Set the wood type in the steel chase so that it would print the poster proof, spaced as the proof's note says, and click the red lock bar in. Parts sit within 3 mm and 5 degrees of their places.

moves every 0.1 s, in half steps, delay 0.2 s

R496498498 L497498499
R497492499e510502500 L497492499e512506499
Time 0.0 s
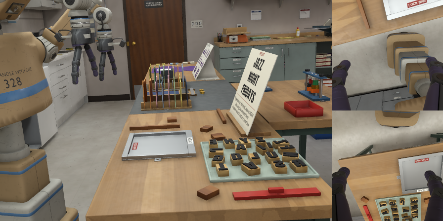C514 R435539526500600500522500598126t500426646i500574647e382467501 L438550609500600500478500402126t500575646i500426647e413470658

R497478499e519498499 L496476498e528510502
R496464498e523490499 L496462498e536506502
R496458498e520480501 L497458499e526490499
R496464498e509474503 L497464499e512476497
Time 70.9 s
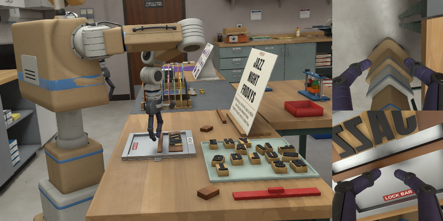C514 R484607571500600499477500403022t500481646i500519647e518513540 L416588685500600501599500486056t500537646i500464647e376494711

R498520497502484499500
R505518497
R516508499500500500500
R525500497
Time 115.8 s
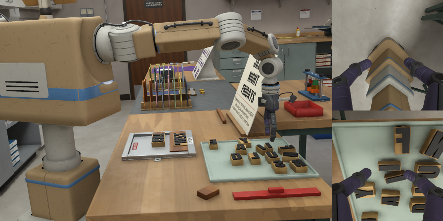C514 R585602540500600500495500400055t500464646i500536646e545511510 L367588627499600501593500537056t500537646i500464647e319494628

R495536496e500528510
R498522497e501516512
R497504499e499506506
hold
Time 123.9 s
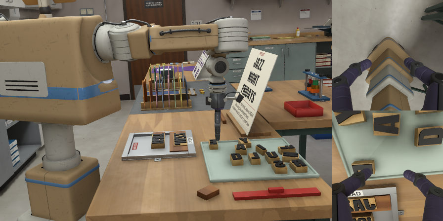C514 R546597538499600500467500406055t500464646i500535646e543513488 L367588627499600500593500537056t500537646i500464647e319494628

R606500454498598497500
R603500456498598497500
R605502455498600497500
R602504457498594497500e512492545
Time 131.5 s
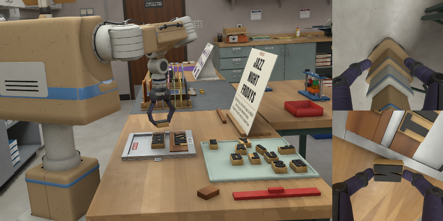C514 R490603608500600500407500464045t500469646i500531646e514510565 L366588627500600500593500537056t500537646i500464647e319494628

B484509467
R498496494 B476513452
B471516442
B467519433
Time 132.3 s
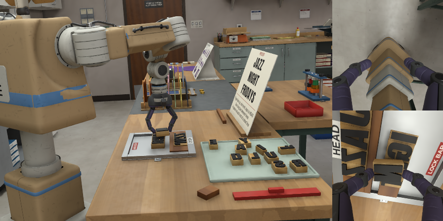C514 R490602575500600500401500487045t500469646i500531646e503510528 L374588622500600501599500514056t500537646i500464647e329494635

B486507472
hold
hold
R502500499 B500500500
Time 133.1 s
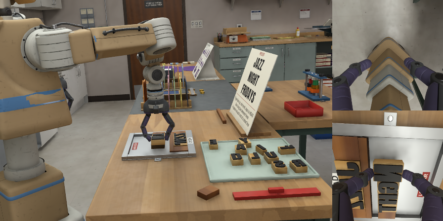C514 R487605556500600500400500501045t500469646i500531646e493512508 L379588619500600501600500500056t500537646i500464647e336494638

R499518503500500500500
R498508501
hold
hold
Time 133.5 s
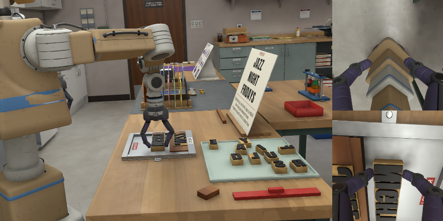C514 R487610557500600499400500501045t500469646i500531646e492515510 L379588619500600501600500500056t500537646i500464647e336494638

hold
Rt500506499i500492499
Rt500499500i500499500
Rt500498500i500502500
Rt500496500i500504500
hold
R501498497
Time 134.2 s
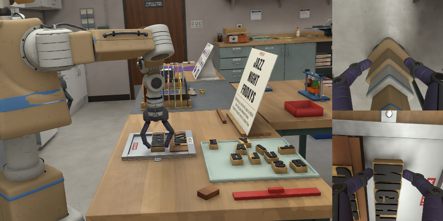C514 R487611557500600500400500501048t500467646i500532646e492515510 L379588619500600501600500500056t500537646i500464647e336494638

Rt500498500i500501500
hold
R499488496
R501468497t500498500
R504456485500510500500
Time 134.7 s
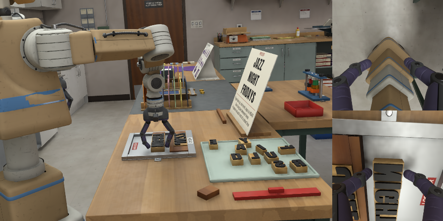C514 R487610557500600500400500501054t500465646i500535646e492515510 L379588619500600501600500500056t500537646i500464647e336494638

R513454462500528500500
R525464430500550500500e533468439
R535474403500572500500e542474413
R543484383498588501500e538482396
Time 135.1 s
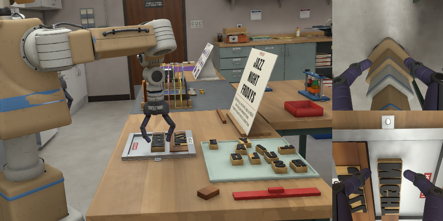C514 R489602552501600500401501515055t500463646i500535646e497509501 L379588619500600500600500500056t500537646i500464647e336494638

R548488372498598501500e532486384
R547488371501600502500e521494374
R549490370500602500500
R547496371498600501500
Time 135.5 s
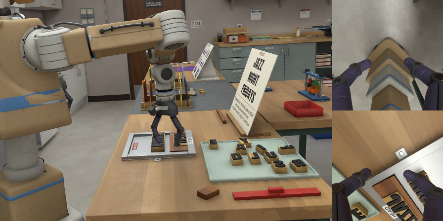C514 R499599527500600500432500573055t500463646i500535646e504506475 L379588619500600501600500500056t500537646i500464647e336494638

R550498371498600501500
R549500370500600500500
R549504370499600498500
R545508377497594499500
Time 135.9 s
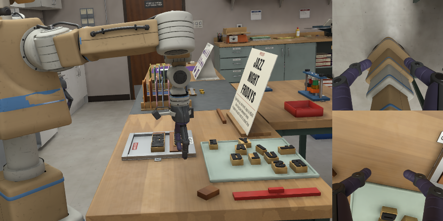C514 R510598499500600500501500600055t500463646i500535646e502509447 L379588619500600501600500500056t500537646i500464647e336494638

R541508390497586499500
R533508407499574498500
R522506436499550498500
R512502460499530498500
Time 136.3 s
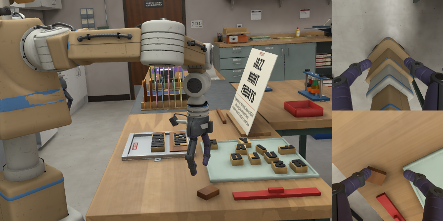C514 R520600476499600500559500581055t500463646i500535646e496512433 L379588619500600501600500500056t500537646i500464647e336494638

R503498483499512498500
hold
R498496501
hold
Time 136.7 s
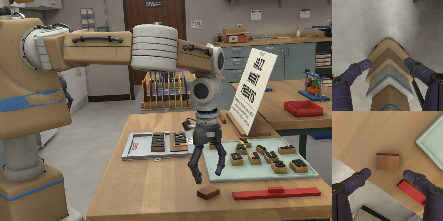C514 R523602467500600500578500563055t500463646i500535646e493513428 L379588619500600501600500500056t500537646i500464647e336494638

R497512502t500499500i500502500
R492538506500500500500
R492550506
R495546503
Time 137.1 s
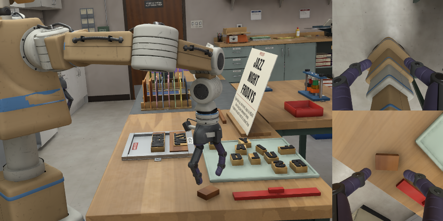C514 R523603467500600500578500563056t500463646i500535646e493513428 L379588619500600501600500500056t500537646i500464647e336494638

R497530499
R497510499
hold
hold
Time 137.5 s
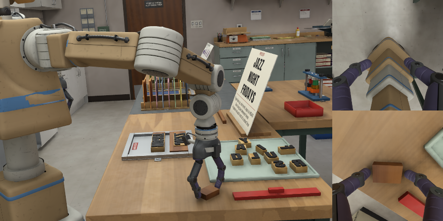C514 R523613468500600499578501563058t500463646i500537646e495516431 L379588619500600501600500500056t500537646i500464647e336494638

hold
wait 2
R495496503
hold
hold
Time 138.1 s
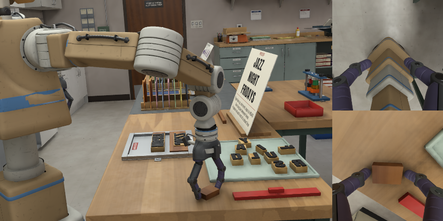C514 R523613468500600500578500563058t500463646i500537646e495516431 L379588619500600501600500500056t500537646i500464647e336494638

hold
Rt500510500i500489500
Rt500503500i500495500
Rt500504500
Rt500502500i500498500
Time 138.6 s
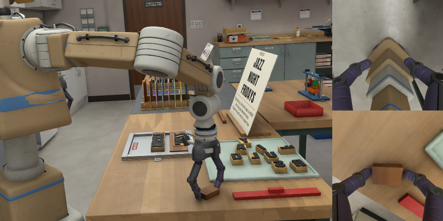C514 R522613468500600500578500563050t500467646i500533646e495516431 L379588619500600501600500500056t500537646i500464647e336494638

Rt500507499i500492499
Rt500511498i500485497
R497484499t500512497i500483496
R497460499t500512497i500482496
R493448512500490500500
R484456533500472500500
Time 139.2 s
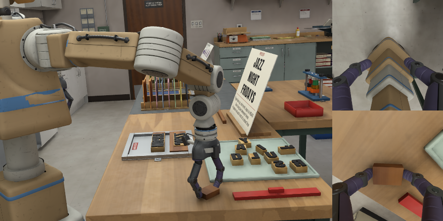C514 R522611468500600500578500563046t500469646i500531646e494515430 L379588619500600501600500500056t500537646i500464647e336494638

R473466560500448500500e521482534 Le502500499
R460476583498426501500
R453482598498412501500
R448486608500404500500
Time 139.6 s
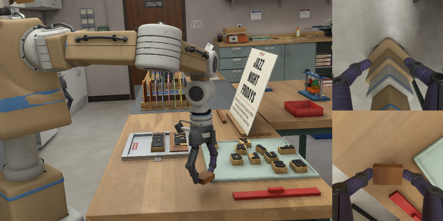C514 R518603477500600500557500582045t500469646i500531646e497512435 L379588619500600501600500500056t500537646i500464647e336494638

R448488608500402500500
R448490608501402502500e525484607
R448494611501400502500e517484617
R449498610500400500500e509486620
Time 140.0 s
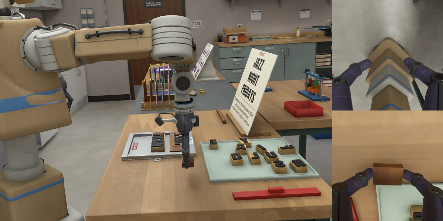C514 R507601500501600499488501599045t500469646i500531646e504508456 L379588619500600501600500500056t500537646i500464647e336493638

R448500611500400500500
R448502608501402502500
R450508604501406502500
R455508597501412502500
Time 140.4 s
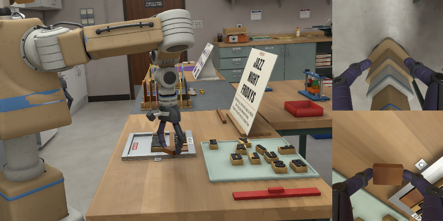C514 R498601521501600499430502571045t500469646i500531646e504506475 L379588619500600501600500500056t500537646i500464647e336493638

R463508576503428501500
R474506554502448499500e474498561
R484502530502468499500
R493498512
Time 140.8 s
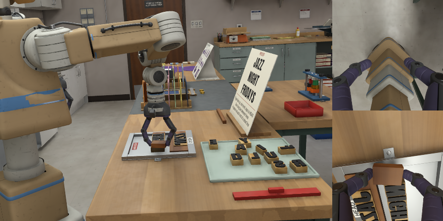C514 R487603543500600499401500510045t500469646i500531646e498507500 L379588619500600501600500500056t500537646i500464647e336493638

hold
hold
hold
R499498498500500500500
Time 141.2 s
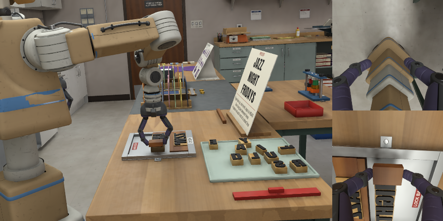C514 R486604546501600500400501501045t500469646i500531646e497506501 L379588619500600501600500500056t500537646i500464647e336493638

hold
R501500494
R503502491501500502500
R503510493
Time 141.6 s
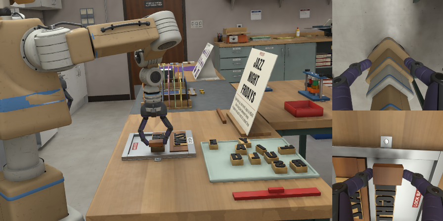C514 R486604546500600500400500501045t500469646i500531646e497507501 L379588619500600501600500500056t500537646i500464647e336493638

R501516497
R499516498
R498512501
R498506501
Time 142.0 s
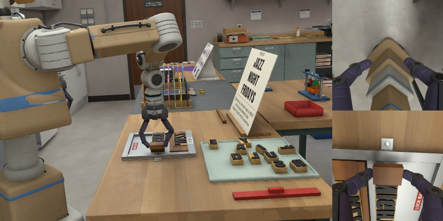C514 R486606546500600500400500501045t500469646i500531646e497508500 L379588619500600501600500500056t500537646i500464647e336493638

R498502501
R500506500
R499510498
R498514497
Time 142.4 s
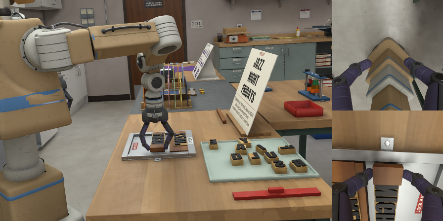C514 R486609546500600500400500501045t500469646i500531646e497510502 L379588619500600501600500500056t500537646i500464647e336493638

R498516497
hold
R501500497
hold
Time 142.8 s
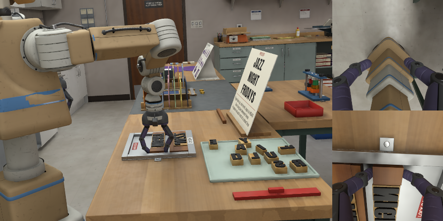C514 R486612546500600500400500501045t500469646i500531646e497512502 L379588619500600501600500500056t500537646i500464647e336493638

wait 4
R501500494
hold
hold
hold
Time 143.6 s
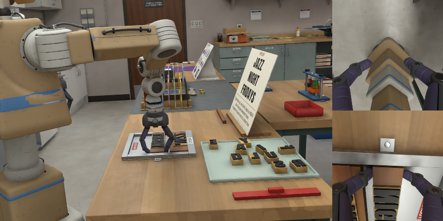C514 R486612546500600500400500501047t500468646i500532646e497512502 L379588619500600501600500500056t500537646i500464647e336493638

Rt500506499i500491498
Rt500499500i500499500
Rt500498500i500502500
Rt500496500i500504500
hold
Rt500497500
Rt500497500i500502500
Rt500496500
R501484497
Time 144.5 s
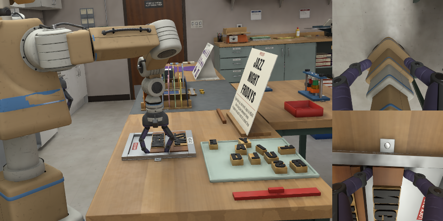C514 R486612546500600500400500501052t500467646i500535646e497513502 L379588619500600501600500500056t500537646i500464647e336493638

R501462497t500495500
R499450498
R499458498t500499500
R499474498t500501500
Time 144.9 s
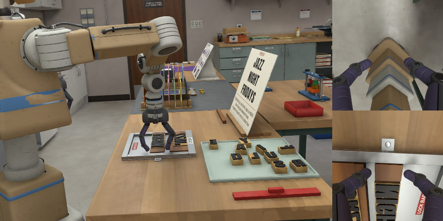C514 R487606546500600500400500501057t500462645i500536646e497509500 L379588619500600501600500500056t500537646i500464647e336493638

R499488498
hold
hold
hold
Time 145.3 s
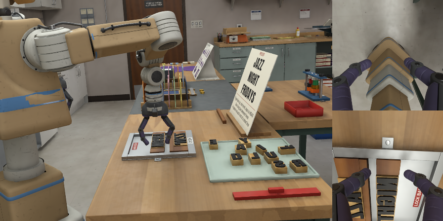C514 R487603546500600500400500501056t500463646i500536646e497507500 L379588619500600501600500500056t500537646i500464647e336493638

B503500503
B508501508
B514502514
B519502520
B524503525
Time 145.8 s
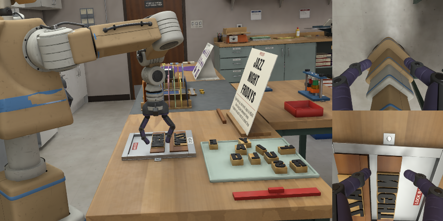C514 R488603550500600500400500498056t500463646i500536646e500507505 L378588621500600501600500502056t500537646i500464647e335494640

B528504530
B533505534
B537505538
B539505541
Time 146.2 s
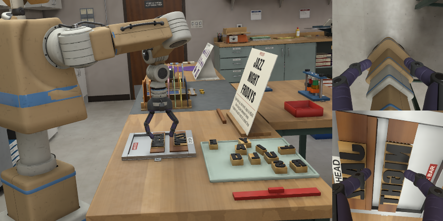C514 R491603570500600500401500490056t500463646i500536646e507507526 L376588631500600501599500511056t500537646i500464647e331494645

B541506543
B544506545
B544506545
B544507546
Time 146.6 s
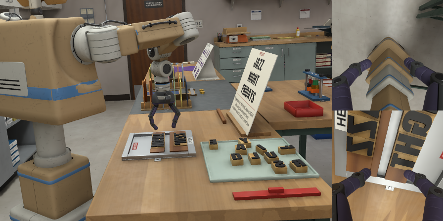C514 R494603599500600500403500477056t500463646i500536646e515507557 L372588644500600501597500524056t500537646i500464647e325494652

B544507546
B542506544
B540505542
B536505538
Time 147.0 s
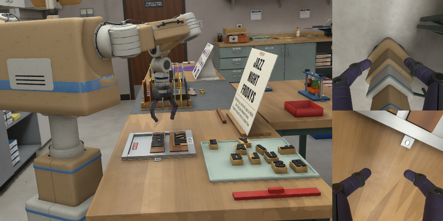C514 R492603626500600500406500465056t500463646i500536646e518507582 L366588656500600500594500535056t500537646i500464647e320493658

B533505534
B530504531
B524503525
B520503521
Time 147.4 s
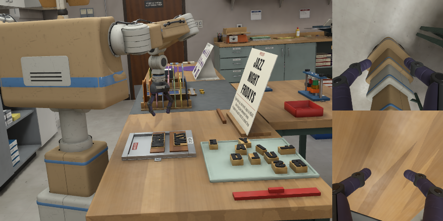C514 R488603650500600500411500455056t500463645i500536646e519507612 L359588667500600500589500546056t500537646i500464647e313493663

B514502515
B509501509
hold
hold
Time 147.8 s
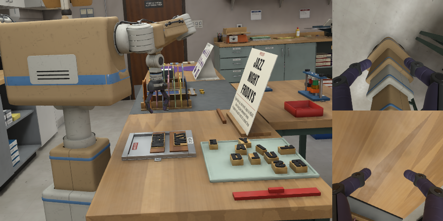C514 R485603663500600500414500450056t500463646i500536646e518507629 L355588672500600500586500551056t500537646i500464647e308493666

R505496497i500499500
R524494493500504500500t500512500i500488500
R550490488502510499500
R583484480501516497500t500511500i500488500
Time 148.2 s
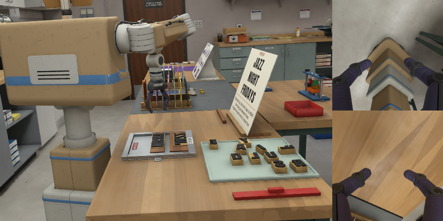C514 R487603663500600500413500451052t500465646i500534646e519506628 L355588672500600500586500551056t500537646i500464647e308493666

R607480473501522497500t500501500i500498500
R622482470502526496500t500504499i500493498
R627486469502526496500t500504500i500496500
R629490470502526496500t500504500e543494442
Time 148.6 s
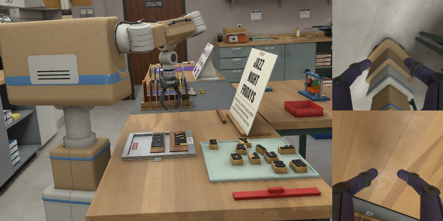C514 R505600659501600501408501462033t500474646i500525646e528505620 L355588672500600500586500551056t500537646i500464647e308494666

R628496468499526496500t500503501
R627498469499526496500t500503500i500495499
R627502469501526494500t500499500i500500501
R616506471501522494500t500500501i500500501
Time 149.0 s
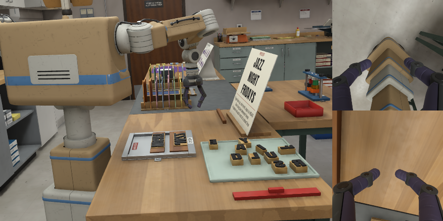C514 R536599653504600501401504483024t500479646i500520646e541505604 L355588672499600500586500551056t500537646i500464647e308493666

R604508475501520494500t500499501i500502501
R575508482499516496500t500501500
R548504489501510497500
R523500494501506497500
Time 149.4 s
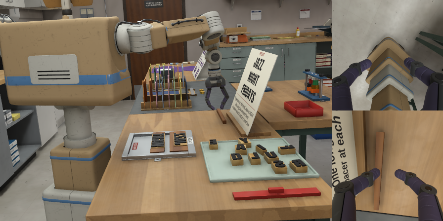C514 R559601648506600500400506498024t500479646i500520647e543507600 L355588672499600500586500551056t500537646i500464647e308493666

hold
hold
hold
hold
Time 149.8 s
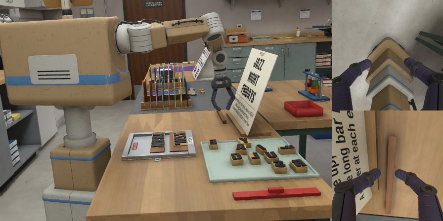C514 R562601647507600500400507501024t500480646i500520647e543508600 L355588672499600500586500551056t500537646i500464647e308493666

hold
R496496501
R494496502
hold
hold
